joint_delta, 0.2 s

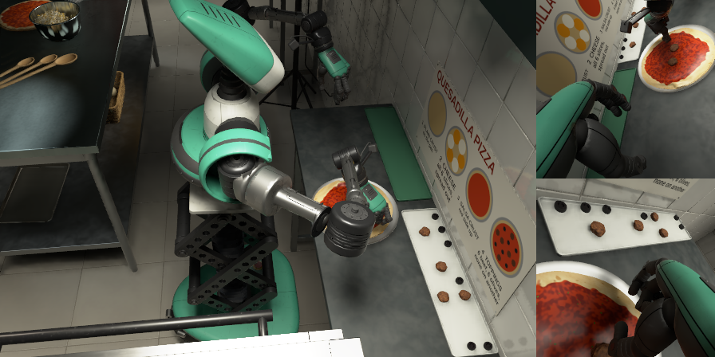R joints 97 45 -111 127 53 -99 135, 404 -166 43, 2 3 -100, 64 -77 -1, 23, tips 16 20 107, 16 73 107, 6 43 74, -10 40 66, -22 39 59. L joints 114 89 -88 138 108 -67 -3, 331 189 236, 1 1 -100, -59 81 0, 62, tips 15 -8 124, 24 -85 125, 6 -86 125, -9 -40 66, -21 -39 59. Torso joints 308. Base. Camera 32 -1015 1162, 6 68 -73, 100 -9 -1

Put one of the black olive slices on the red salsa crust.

R504586492486468540448500t500500500i500500500m500500500r500500500l501500499 L500500500500500500500499t500500500i500500500r500500500l501500500 B500500500
